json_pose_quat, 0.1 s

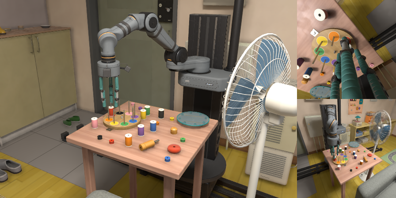R 612 -232 83, 1 0 -100, 0 -100 0, 47. Base. Camera 1534 492 550, -81 -46 -36, -49 87 0
{"arm": {"position": [0.612, -0.232, 0.083], "rotation": [0.000, -1.000, 0.001, -0.003], "gripper": 0.047}, "base": [0.000, 0.000, 0.000]}

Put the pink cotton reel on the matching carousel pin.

{"arm": {"position": [0.631, -0.235, 0.106], "rotation": [-0.012, -1.000, -0.004, -0.025]}}
